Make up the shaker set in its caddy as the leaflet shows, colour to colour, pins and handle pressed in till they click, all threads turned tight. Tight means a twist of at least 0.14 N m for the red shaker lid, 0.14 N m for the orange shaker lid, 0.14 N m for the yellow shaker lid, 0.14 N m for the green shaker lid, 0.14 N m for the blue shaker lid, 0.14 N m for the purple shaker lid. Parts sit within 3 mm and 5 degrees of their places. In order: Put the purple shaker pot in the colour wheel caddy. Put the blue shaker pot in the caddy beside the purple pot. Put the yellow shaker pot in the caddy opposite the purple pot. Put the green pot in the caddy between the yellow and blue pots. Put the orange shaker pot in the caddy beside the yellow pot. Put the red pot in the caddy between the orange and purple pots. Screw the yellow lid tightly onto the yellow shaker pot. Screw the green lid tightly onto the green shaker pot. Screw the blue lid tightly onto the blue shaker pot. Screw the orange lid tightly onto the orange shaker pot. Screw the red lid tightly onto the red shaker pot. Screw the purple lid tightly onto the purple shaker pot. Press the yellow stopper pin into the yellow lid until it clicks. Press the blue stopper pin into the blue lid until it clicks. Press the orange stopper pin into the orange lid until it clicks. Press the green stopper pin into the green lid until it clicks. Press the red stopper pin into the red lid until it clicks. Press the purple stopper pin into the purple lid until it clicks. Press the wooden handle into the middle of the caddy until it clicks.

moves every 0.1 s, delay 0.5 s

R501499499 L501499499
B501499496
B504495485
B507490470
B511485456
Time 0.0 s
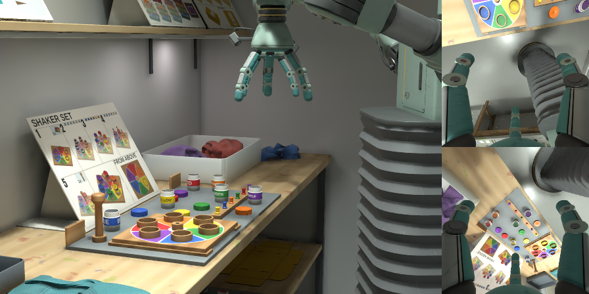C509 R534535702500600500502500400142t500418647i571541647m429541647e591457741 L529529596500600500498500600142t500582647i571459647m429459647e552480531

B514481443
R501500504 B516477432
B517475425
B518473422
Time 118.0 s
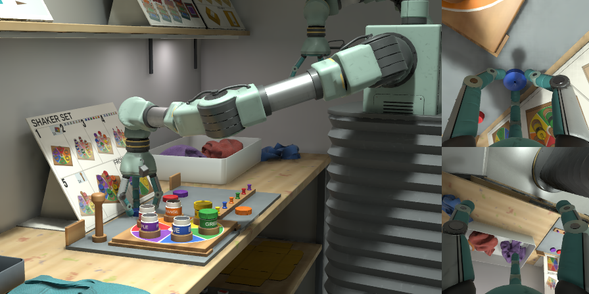C509 R577535773500600500451500413142t500418647i571541647m429541647e645457778 L450606648500600500431500428039t500527647i524486647m476487647e503540601

L512459478500482500500t500489495
L519458463500473500500
L525463450500467500500
L530473440500463499500
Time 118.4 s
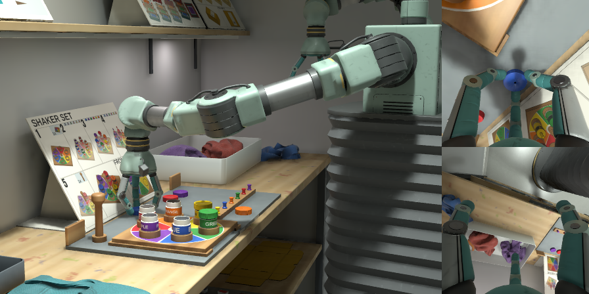C509 R577535773500600500451500413142t500418647i571541647m429541647e645457778 L450604648500600500431500428036t500526646i523487646m477487646e503540601

L532481435500461499500
L533488434500461499500
L533492434500461500500
L534495434500461500500
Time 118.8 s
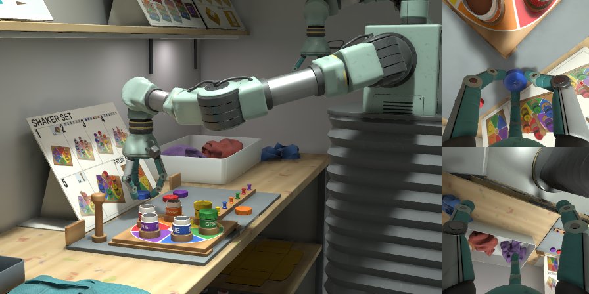C509 R577535774500600500451500413142t500418647i571541647m429541647e645457778 L454592640499600500449500414036t500526646i523487646m477487646e503534591

L534497434500461499500
L531498439500461499500
L527500446500462499500
L522503457500463500500
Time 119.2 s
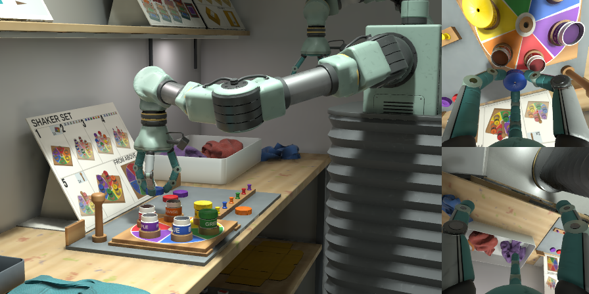C509 R577535773500600500450500413142t500418647i571541647m429541647e645457778 L464586618499600500492500400036t500526646i523487646m477487646e511532569

L517505468500465500500
L511506480500472500500
L506505490500480500500
L503503496500489500500
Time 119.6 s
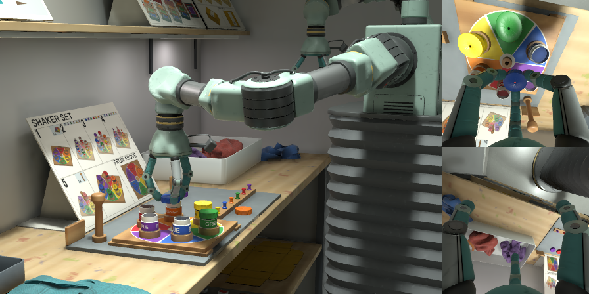C509 R577535773500600500451500413142t500418647i571541647m429541647e645457778 L475585596500600500538500407036t500526646i523487646m477487646e524528549

L502501499
hold
hold
hold
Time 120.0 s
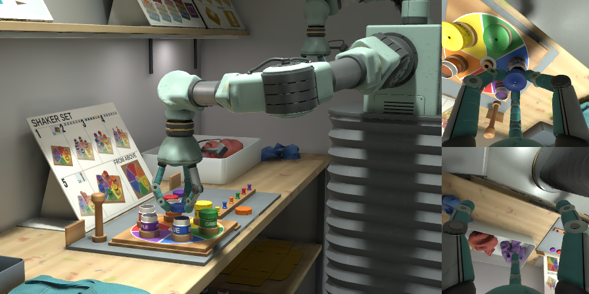C509 R577535773500600500450500413142t500418647i571541647m429541647e645457778 L480587585500600500570500429036t500526646i523487646m477487646e533522539

hold
hold
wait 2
L502500500
L502502499
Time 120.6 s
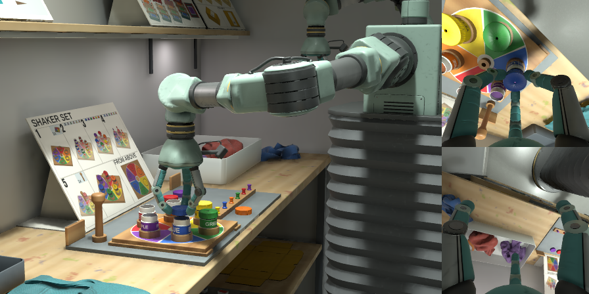C509 R577535773500600500451500413142t500418647i571541647m429541647e645457778 L481588585500600500575500434036t500526646i523487646m477487646e534521539

L502504499
L502505499
L502505500
L502505500
L501504500
L501504500
L501504500
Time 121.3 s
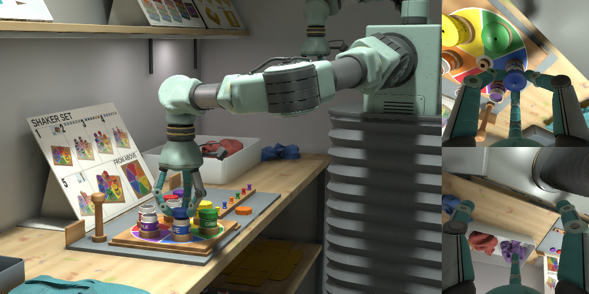C509 R577535773500600500451500413142t500418647i571541647m429541647e645457778 L481589585500600500575500434036t500526646i523487646m477487646e534521538

L502504500
L502504500
L502504500t500489496i484508493m515509494
L501498500
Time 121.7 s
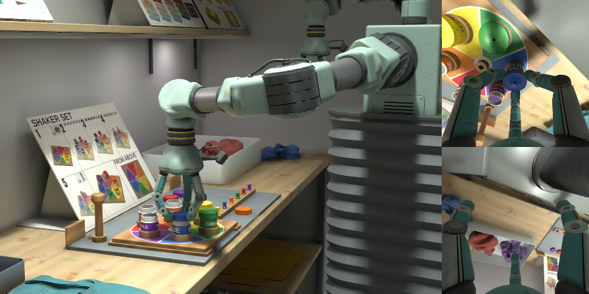C509 R577535773500600500451500413142t500418647i571541647m429541647e645457778 L481591585500600500575500434036t500526646i523487646m477487646e534522539

L501498500
hold
hold
hold
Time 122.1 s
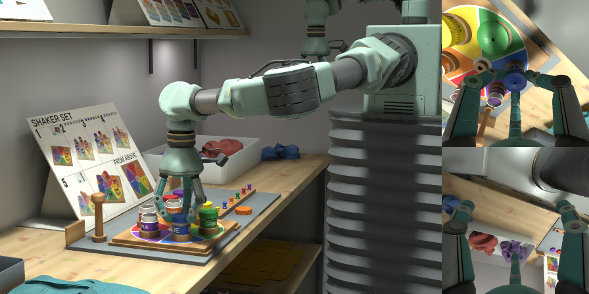C509 R577535773500600500451500413142t500418647i571541647m429541647e645457778 L481592585500600500575500434036t500525645i523487646m477487646e534522539

hold
L502503500500511500500t500486495i481510491m519511491
L503507500500525500500t500478490i472516483m529516483
L502507500500544500500t500476488i470518480m531517480
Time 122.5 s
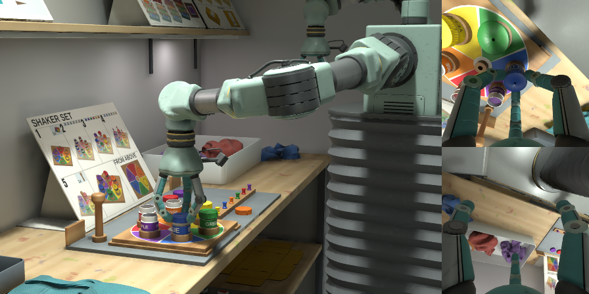C509 R577535773500600500451500413142t500418647i571541647m429541647e645457778 L481592585500600500575500434036t500526646i522487646m477488646e534523539

L502506500500558500500m532516481
L501506500500567499500t500476488i471519481m533515480
L501505500500571499500t500475487i470520480m534515479
L501505500500572499500i470521480m535515479
L501505500500572499500
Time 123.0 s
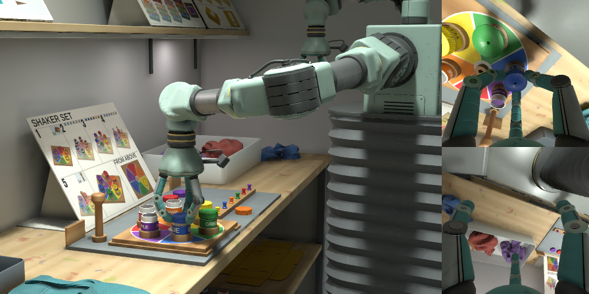C509 R577535773500600500451500413142t500418647i571541647m429541647e645457778 L481593585499600500563500422035t500525645i521486645m476489645e534522539

L501505500500572499500
L501505501500571499500
L502505501500571500500
L502505501500571500500
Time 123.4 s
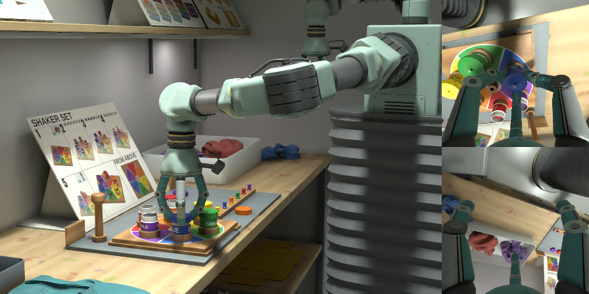C509 R577535773500600500450500413142t500418647i571541647m429541647e645457778 L481593585499600500491500400034t500525645i521486645m477489645e534522539

L502505501500572500500
L502505501500572499500
L502505501500572499500
L502505501500572499500
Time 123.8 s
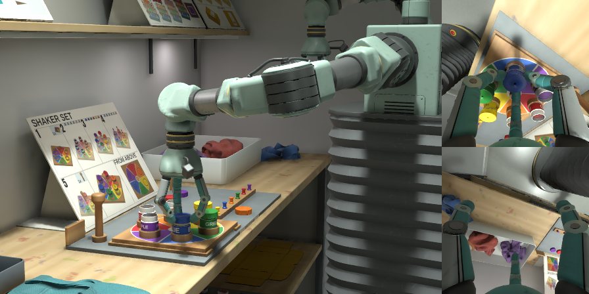C509 R577535773500600500451500413142t500418647i571541647m429541647e645457778 L481593585500600500420500440034t500524645i522487645m477489645e533522539

L502505501500572500500i469521479m534515479
L502505501500572500500
L503505500500572500500
L502505500500571500500
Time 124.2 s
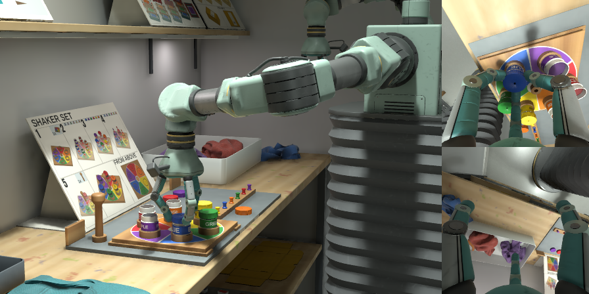C509 R577535773500600500451500413142t500418647i571541647m429541647e645457778 L481593585500600500402500519034t500524645i522487645m478488645e533521539

L502505500500571499500
L502505500500571499500
L502505500500572499500
L502505500500572499500
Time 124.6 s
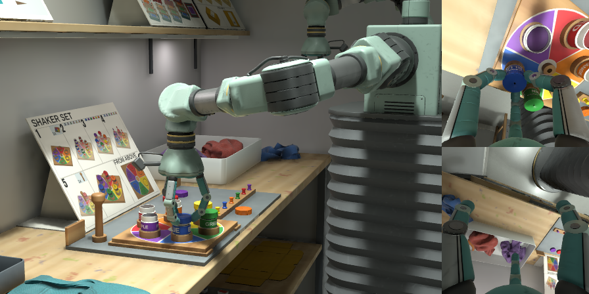C509 R577535773500600500451500413142t500418647i571541647m429541647e645457778 L481593585500600500449500586034t500524645i523487645m478488645e533521539

L502505500500572500500
L503505499500570500500
L502505499500560499500
L502505500500547499500
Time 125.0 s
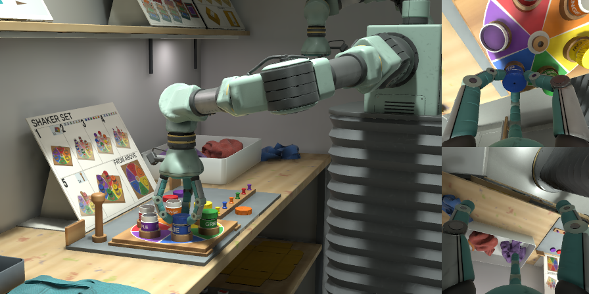C509 R577535773500600500451500413142t500418647i571541647m429541647e645457778 L481593585500600500529500596034t500524645i523487645m478487645e533521539

L502505500500528499500
L502505500500514499500
hold
hold
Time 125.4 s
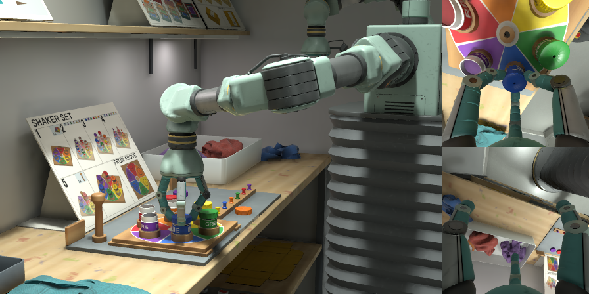C509 R577535773500600500451500413142t500418647i571541647m429541647e645457778 L481593585499600500590501543034t500524645i523487645m478487645e533520539

hold
L502502500t500481492i474516486m526512486
L501500500t500493498i491506497m510505497
L501499500500499500500t500501500i501500500m499500500
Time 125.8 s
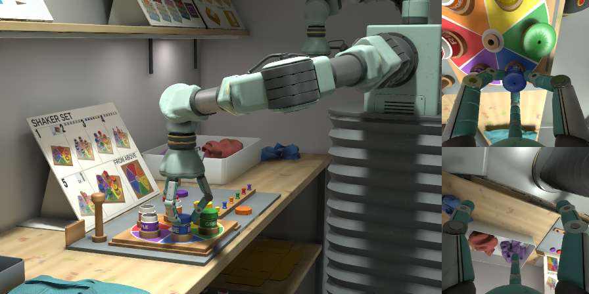C509 R577535773500600500451500413142t500418647i571541647m429541647e645457778 L481593585499600500599501511034t500524645i523487645m478487645e533520539

L501500500500498500500t500502500i501499500m499499500
L502500500500497500500t500503500i502499500m498498500
L502500500500495500500i502499500
L501498500500486500500m499499500
L500496500500474500500
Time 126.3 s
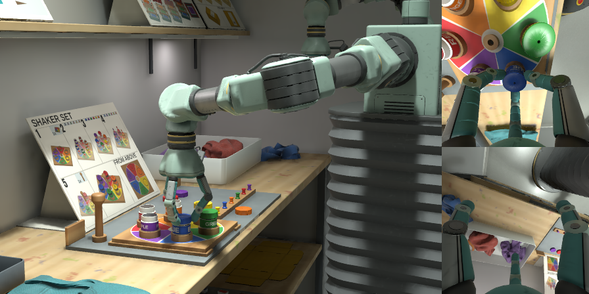C509 R577535773500600500451500413142t500418647i571541647m429541647e645457778 L481593585500600500599500511036t500525645i524487646m478487645e533520539

L500495500500457500500m499500500
L501495500500443500500t500502500i501499500m498499500
L501496500500434500500t500503501i502499501m497499501
L501497500500431501500t500503501
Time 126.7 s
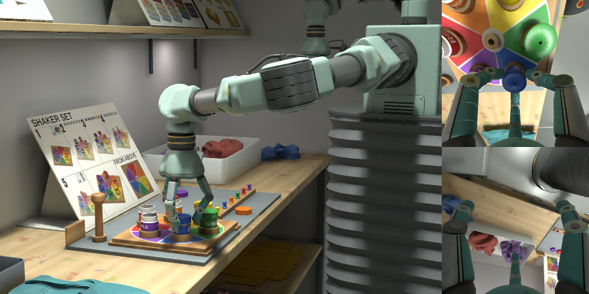C509 R577535773500600500451500413142t500418647i571541647m429541647e645457778 L481594585500600500599500515042t500528646i526485646m475485646e533520539

L501498500500430501500t500503501i501499501
L501498500500430501500
L501498500500430500500
L501498500500430500500
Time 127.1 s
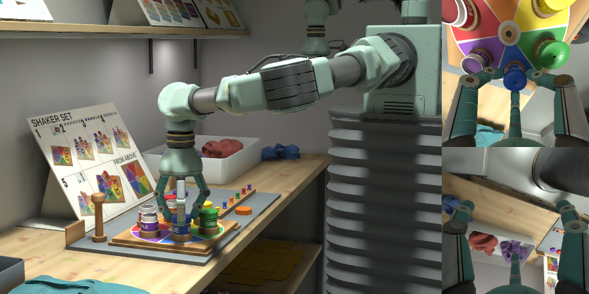C509 R577535773500600500451500413142t500418647i571541647m429541647e645457778 L481592585500600500578500562045t500530646i527485646m474485646e533520539

L501499500500430500500m499499500
L501499500500430500500
L502499500500430500500
L501498500500430500500
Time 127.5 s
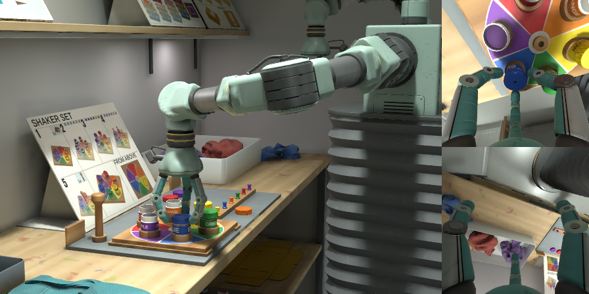C509 R577535773500600500451500413142t500418647i571541647m429541647e645457778 L481592585500600500507500600049t500533647i528484647m472484646e533520539

L502498500500430500500e499501501
L501499500500430500500
L501499500500430500500
L501499500500429500500
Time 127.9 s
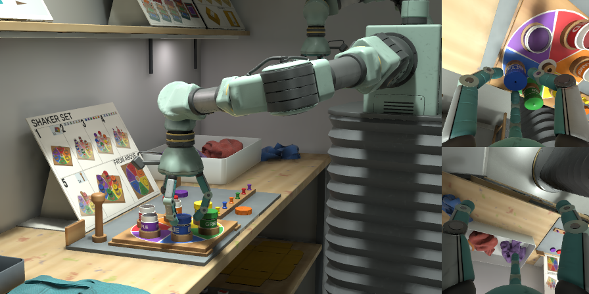C509 R577535773500600500451500413142t500418647i571541647m429541647e645457778 L481592585500600500431500573050t500533647i528484647m472483647e533521539

L502499500499429500500
L502498500499430500500
L502498500500430500500
L501498500500430500500
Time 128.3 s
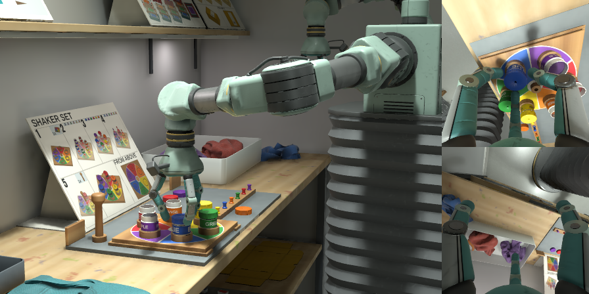C509 R577535773500600500451500413142t500418647i571541647m429541647e645457778 L481592585500600500400500499050t500533647i528484647m471483647e533521539

L501499500500430500500
L501499500500430500500
L501499500500430500500e499502501
L501499500500432500500
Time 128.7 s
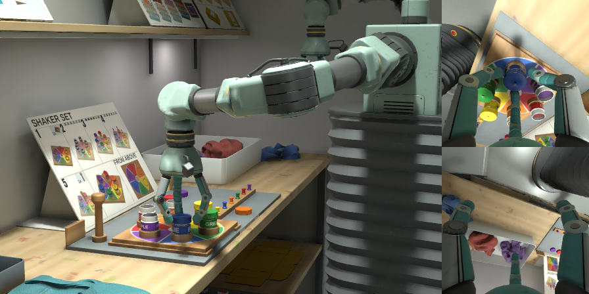C509 R577535773500600500451500413142t500418647i571541647m429541647e645457778 L481592585500600500434500425050t500533647i528484647m471483647e533522539

L501498500500441500500
L502498500500454500500
L502498500500472500500
hold
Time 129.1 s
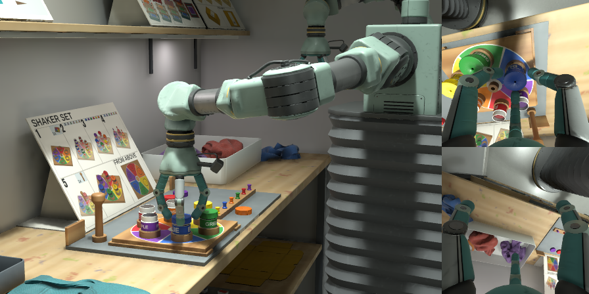C509 R577535773500600500451500413142t500418647i571541647m429541647e645457778 L481592585500600500511500401050t500533647i528484647m471483647e533523539

hold
hold
hold
L501499500500501501500t500495500i495503500m504503500
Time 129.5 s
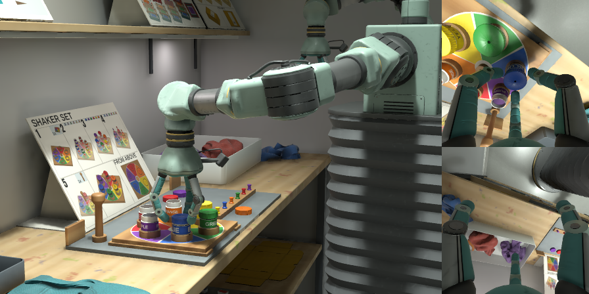C509 R577535773500600500450500413142t500418647i571541647m429541647e645457778 L481592585500600500570500429050t500533647i528484647m471483647e533523539

L501499500500502501500
L501499500500503500500t500495500i495503500m504503500
L502498500500504500500t500495500i495503500m504502500
L502498500500504500500t500498500i499501500m504502500
L502499500500505500500t500495498i493504497m506503498
L502502500500511500500t500485494i481511490m518510491
